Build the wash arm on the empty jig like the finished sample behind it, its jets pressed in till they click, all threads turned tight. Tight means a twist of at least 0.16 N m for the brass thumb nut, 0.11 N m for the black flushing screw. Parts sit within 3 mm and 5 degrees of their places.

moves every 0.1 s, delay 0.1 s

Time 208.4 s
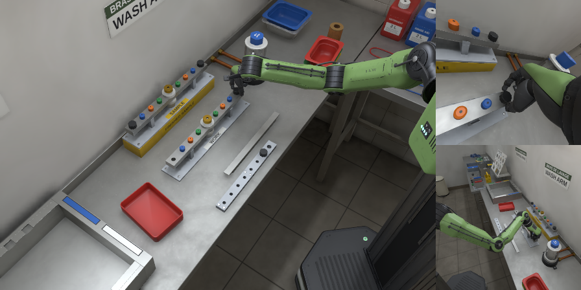C551 R524773538500600500482500598012t500528625i530564626m506545569r490541562e603732508

Rt511515498i491485496
Rt514509499i493489496
hold
Ri493489495
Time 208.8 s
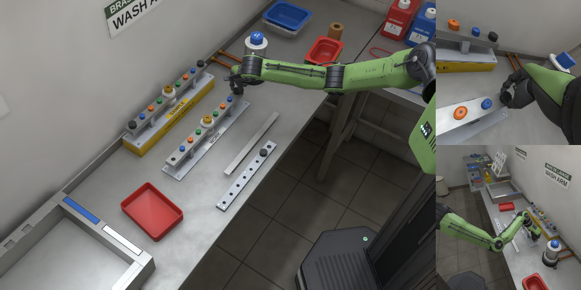C551 R524773538500600500482500598002t501534624i529558626m506545569r490541562e603732508

Rt513510497
Rt513511497i492488495
Rt514513496i493488495
Rt513514495i493487494
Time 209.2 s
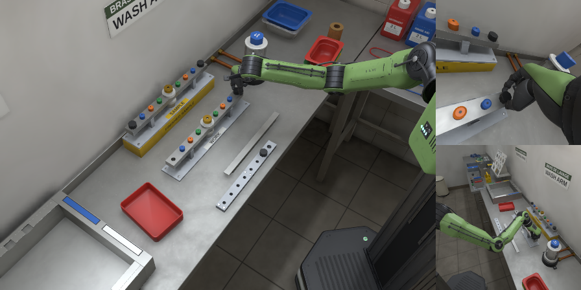C551 R524773538500600500482500598008t506530625i525561626m506545569r490541562e603732508

Rt512516495
Rt510517495i497485495
Rt504500499i497501500
Rt503498499i498504500
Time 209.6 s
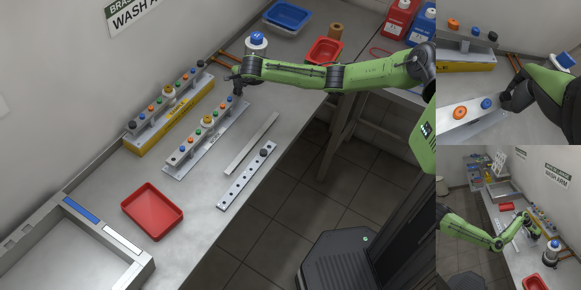C551 R524773538500600500482500598012t514527625i516563625m506545569r490541562e603732508

Rt502496500i500505500
Rt498497500i502504500
R500500500t491500500i509501500
Rt484504500i514496500
